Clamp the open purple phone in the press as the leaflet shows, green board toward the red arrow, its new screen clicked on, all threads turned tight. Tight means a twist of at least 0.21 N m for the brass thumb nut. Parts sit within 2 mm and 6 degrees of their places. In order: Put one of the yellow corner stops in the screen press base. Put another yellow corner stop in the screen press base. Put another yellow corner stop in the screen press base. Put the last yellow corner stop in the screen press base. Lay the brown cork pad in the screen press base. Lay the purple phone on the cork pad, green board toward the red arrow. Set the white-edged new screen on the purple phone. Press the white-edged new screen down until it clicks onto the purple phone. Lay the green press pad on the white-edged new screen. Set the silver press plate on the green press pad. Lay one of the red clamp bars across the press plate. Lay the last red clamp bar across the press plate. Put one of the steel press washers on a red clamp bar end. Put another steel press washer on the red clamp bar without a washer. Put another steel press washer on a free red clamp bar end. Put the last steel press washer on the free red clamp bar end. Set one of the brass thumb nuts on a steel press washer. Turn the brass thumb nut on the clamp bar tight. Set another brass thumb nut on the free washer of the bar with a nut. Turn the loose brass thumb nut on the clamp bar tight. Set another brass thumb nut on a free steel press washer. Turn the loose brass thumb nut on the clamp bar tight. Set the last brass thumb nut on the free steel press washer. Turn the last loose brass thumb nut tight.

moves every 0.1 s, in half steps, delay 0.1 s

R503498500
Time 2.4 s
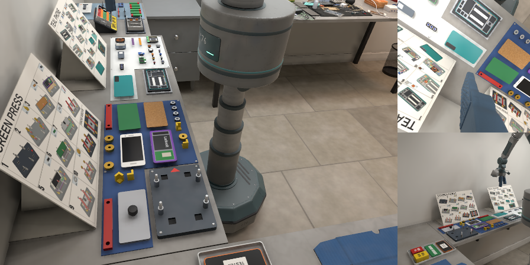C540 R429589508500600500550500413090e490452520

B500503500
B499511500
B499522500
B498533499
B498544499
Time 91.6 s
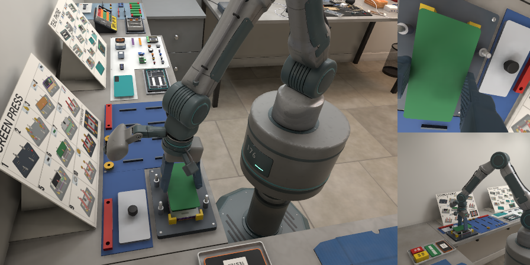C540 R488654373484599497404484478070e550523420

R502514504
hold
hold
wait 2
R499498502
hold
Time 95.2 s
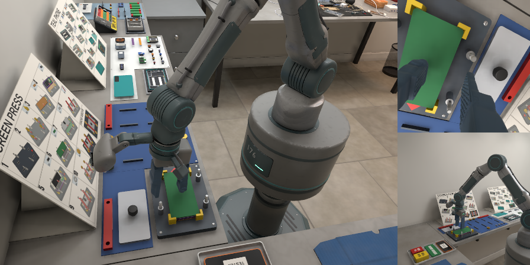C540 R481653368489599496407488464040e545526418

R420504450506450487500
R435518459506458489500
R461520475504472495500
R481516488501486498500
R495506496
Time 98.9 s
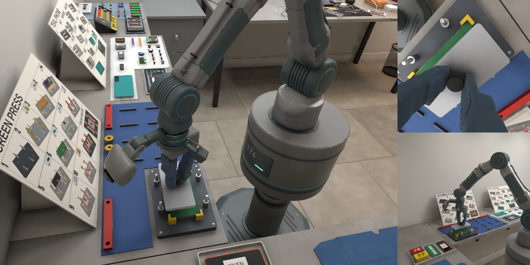C540 R493648372499600500426499432023e549523420

R511528509
R506510505
hold
hold
R502498501
R502502501
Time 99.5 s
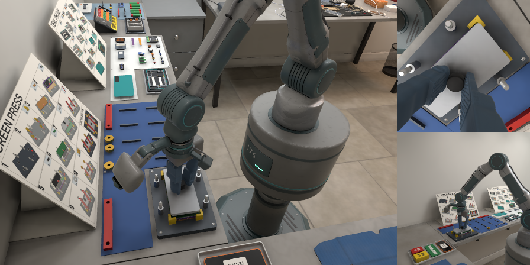C540 R495654373499600500426499432023e548524419

R502504501
R502506501
R502506501
R500506503
hold
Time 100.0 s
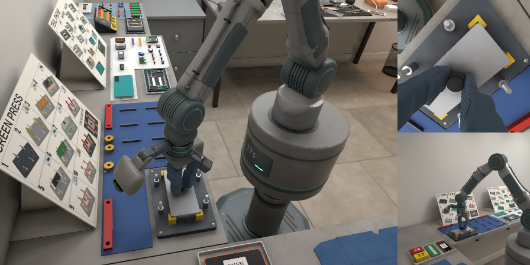C540 R495656373499600500426499432023e547525418

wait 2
R502498501500500500510
R500498503500500500508
hold
R500498500
hold
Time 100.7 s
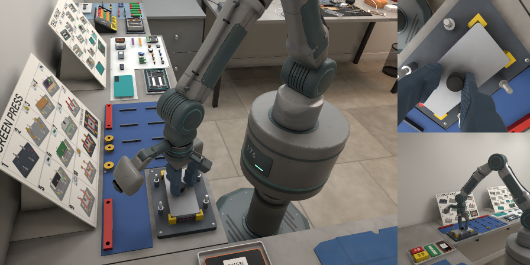C540 R495656373499600500426499432032e547525418

hold
R500496503
hold
hold
R502498501
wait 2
R502486501
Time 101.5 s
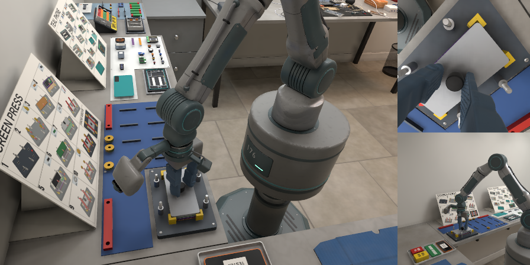C540 R495656373499600500426499432031e546525418

R502472501
R500444503
R497422508500496500500
R484414523499480502500
R471424543497462500500
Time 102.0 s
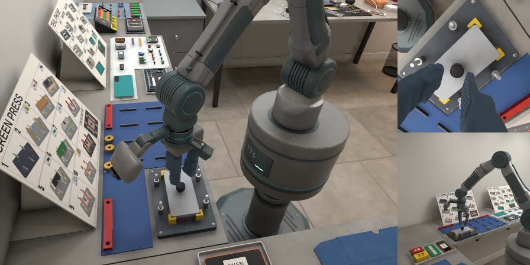C540 R494644374499600500428499431031e551521422

R450452573497440500500
R436476595496422502493
R426492607496410502500
R425496611496404502500
R424498613496404502500
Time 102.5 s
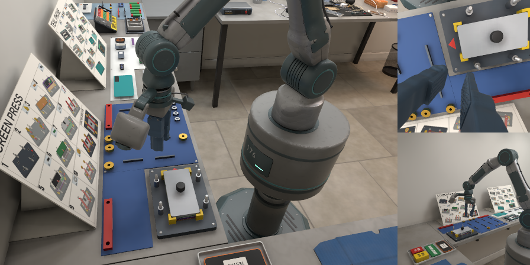C540 R479635394499600495482495402024e550518434

R427498613497404500500
R427498613496404499500
R427500613497402498500
R427500613497402498500
R427500613500404497500
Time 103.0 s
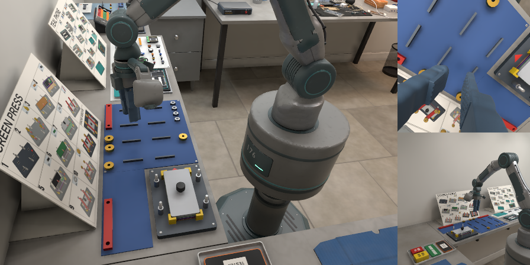C540 R459636423506599492563490423024e537523444

R427498613500404497500
R428500611500404497500
R430506608501408496500
R436516597502416497500
R452544574504434498500
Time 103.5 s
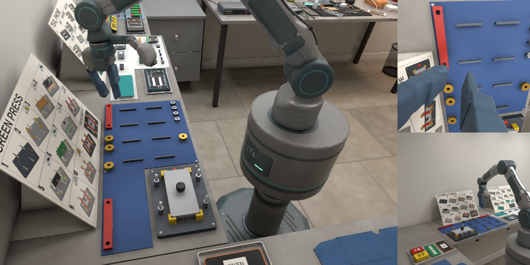C540 R439636452514599498599485495024e520535454

R470572548503456500500
R485594522502478501500
R498594506
R504572498
R502540497
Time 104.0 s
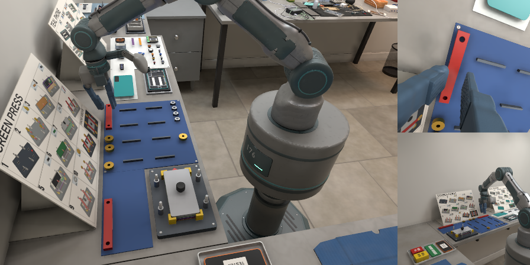C540 R433657461515599502596485522024e509548458

R502514497502500501500
hold
hold
R503498500
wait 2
R504496498
R505498497
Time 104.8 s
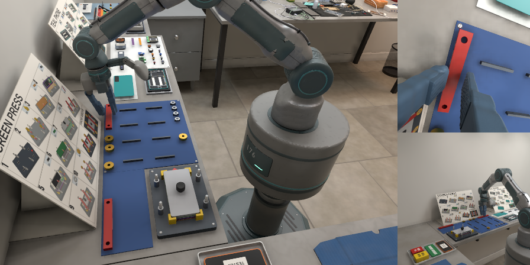C540 R433660461515599503596485522024e507550458

hold
hold
hold
R498500499
R496506499
R497514498
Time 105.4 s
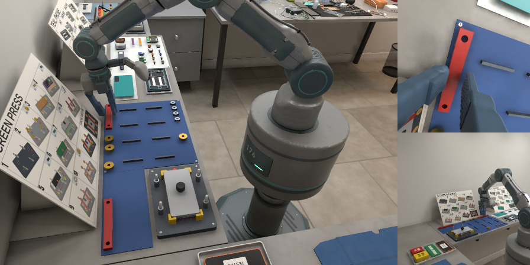C540 R433661460515599503596485522024e507550458

R501518498
R501514498
R503508500
R500502500
hold
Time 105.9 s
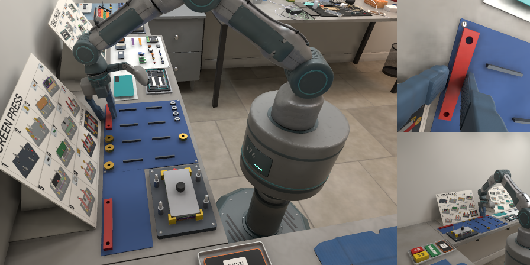C540 R432665460515599503596485522024e505553458

hold
R503500500
R503500500500500500487
hold
hold
hold
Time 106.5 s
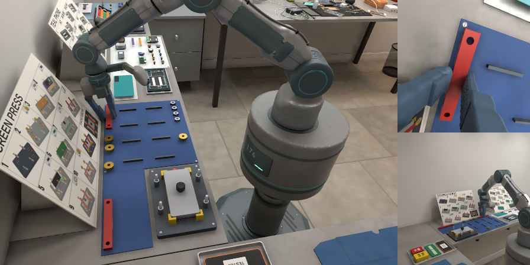C540 R432665460515599503596485522019e505553458

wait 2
R505490497500502500500
R509474492500506500500
R517448478500512500500
R530428465500518500500
R544426448500528500500
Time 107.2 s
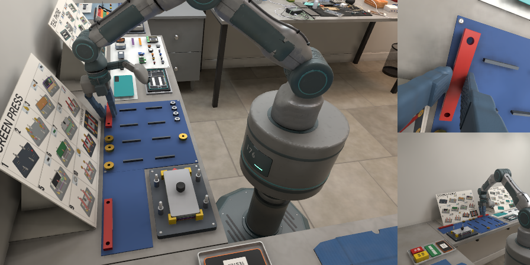C540 R434661458515599503597485518018e507550457

R554436435500538500500
R565460421498546499500
R572480412498550499500
R579492407500552497500
R578494404500554497500
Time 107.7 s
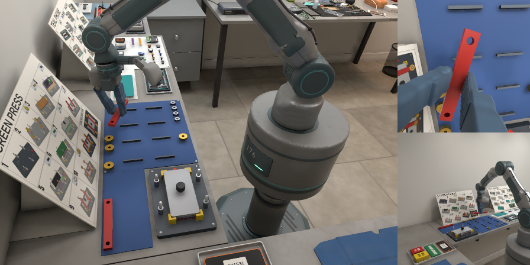C540 R448648441515599498598485483018e520535450

R578496404498554499500
R577498405497554500500
R577496405497554500500
R577496405497554498500
R577496405497554498500
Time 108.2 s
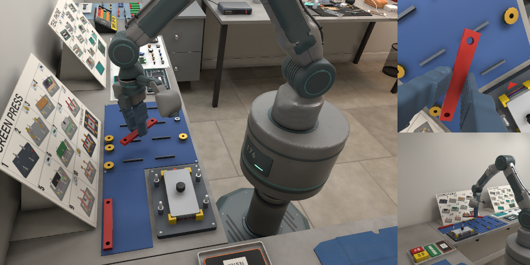C540 R468648417512599491578485440018e533526442

R577498405497554500500
R577498405497554500500
R574498406497554500500
R564500418497548500500
R553504432498538499500
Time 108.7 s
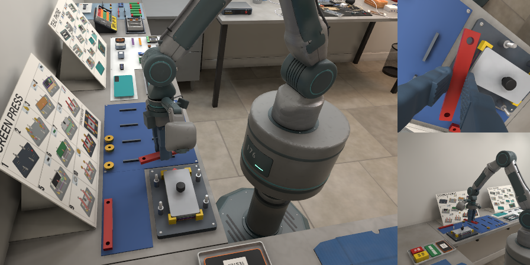C540 R487648393506599485541484410018e546520434

R535506456498526499500
R519508476498514499500
R508504493
hold
R502496501
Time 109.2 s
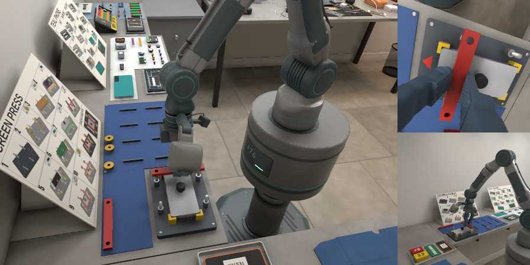C540 R496650383504599484521483404018e550519430

hold
hold
hold
R500498503
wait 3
R500500503
R500502503
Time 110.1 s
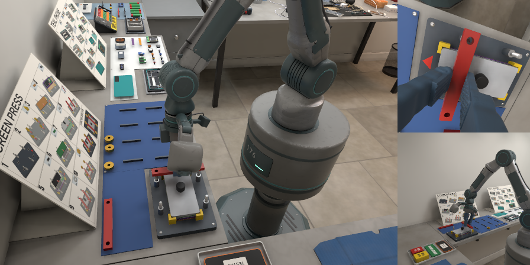C540 R496650383504599484522483404018e550519430

R500504503
R502506501
R502506501
R502504501
R502500501
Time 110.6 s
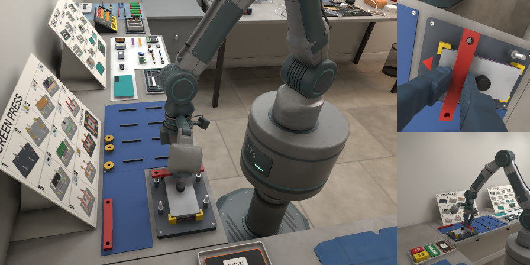C540 R495652383504599484522483404018e549520430

hold
hold
R502502501
R502506501
R502510501
R502512501497500500500
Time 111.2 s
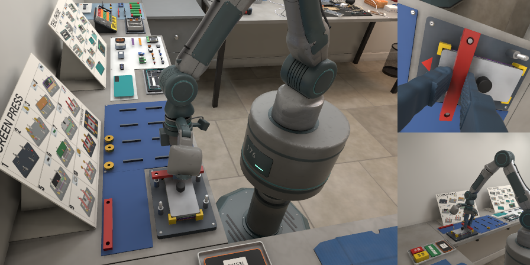C540 R495653383504599484522483404018e548520429

R502514501
R502512501
R502506501
R502508501
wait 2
R502506501
R502502501
hold
R500502500
R500506500
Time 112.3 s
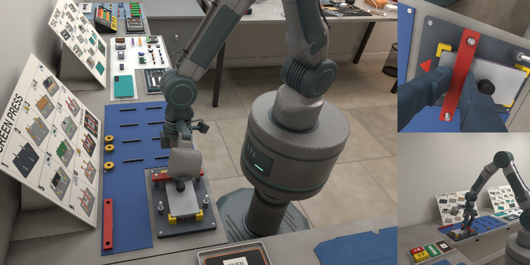C540 R495656383504598482522482404018e546521429

R500508500
hold
hold
R502506501
R500502500
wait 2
R502502501
R502502501
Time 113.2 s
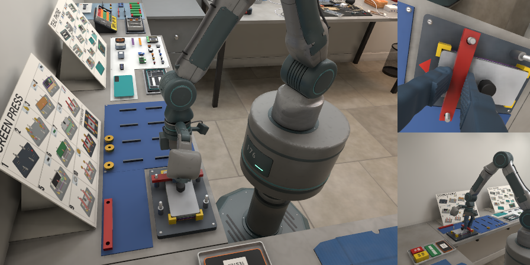C540 R495656383504598482522482404018e546522428

hold
hold
R502498501500500500510
R502498501500500500506
hold
hold
